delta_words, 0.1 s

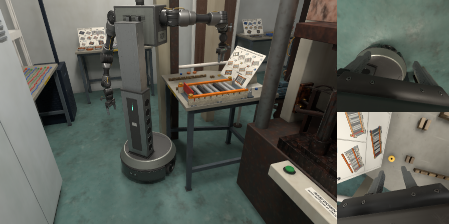R 474 534 1952, -1 100 0, -73 0 -69, 44. L -583 987 1846, 0 100 0, 28 0 96, 110. Base. Camera 1549, -1 48 88, 100 2 0

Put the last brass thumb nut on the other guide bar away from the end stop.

R right 2 down 9 away 4 ccw 16 L right 0 B500500500
